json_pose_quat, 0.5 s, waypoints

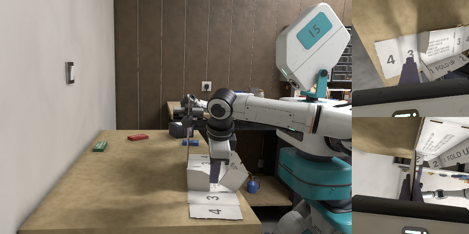R 532 -33 156, 9 94 -33, -100 9 -1, 2. L 480 251 86, -4 -42 -91, -8 -90 42, 0. Base. Camera 636 1008 404, -5 -98 -18, -100 5 2
{"right": {"position": [0.532, -0.033, 0.156], "rotation": [0.430, -0.553, 0.600, 0.387], "gripper": 0.002}, "left": {"position": [0.480, 0.251, 0.086], "rotation": [0.216, 0.976, -0.043, -0.011], "gripper": 0.000}, "base": [0.000, 0.000, 0.000]}

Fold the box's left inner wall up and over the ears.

{"right": {"position": [0.532, -0.038, 0.156], "rotation": [0.434, -0.549, 0.596, 0.394], "gripper": 0.000}, "left": {"position": [0.442, 0.314, 0.097], "rotation": [0.205, 0.950, 0.224, -0.066], "gripper": 0.090}}
